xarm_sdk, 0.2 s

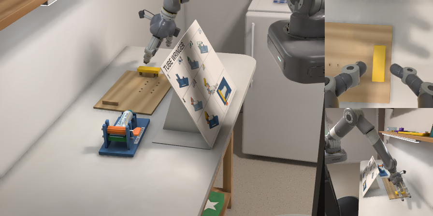R 503 -519 101, 40 -15 -91, -37 -93 0, 41, tips 0 -34 175, 30 124 157, 0 30 178, -30 124 157. Base. Camera 524 1407 911, -3 -88 -48, -100 6 -5
arm.set_servo_cartesian([502.5, -518.6, 101.2, -179.7, -25.1, -21.8])
arm.set_gripper_position(228)
arm.move_thumb(0.0, -34.0, 175.5)
arm.move_index(30.3, 124.2, 157.2)
arm.move_middle(0.0, 30.2, 177.6)
arm.move_ring(-30.3, 124.3, 157.2)
base.move(0.0, 0.0, 0.0)

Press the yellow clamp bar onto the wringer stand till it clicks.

arm.set_servo_cartesian([505.4, -519.2, 79.1, -179.8, -25.1, -21.8])
arm.set_gripper_position(179)
arm.move_thumb(0.0, -30.9, 175.2)
arm.move_index(30.3, 124.2, 157.5)
arm.move_middle(0.0, 27.0, 177.2)
arm.move_ring(-30.3, 123.0, 157.6)
